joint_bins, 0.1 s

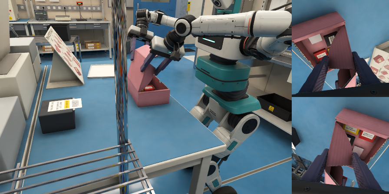R joints 103 55 -92 112 -72 56 -41, 481 -90 161, 25 59 -77, -95 -1 -31, 56. L joints 123 51 -116 113 -62 45 -44, 480 84 161, 26 -58 -77, 95 1 32, 57. Torso joints 308. Base. Camera 746 837 431, -28 -85 -45, -95 30 3

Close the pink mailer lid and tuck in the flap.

121 141 124 146 105 106 129 111 127 139 117 145 97 105 136 112 128 128 128 128
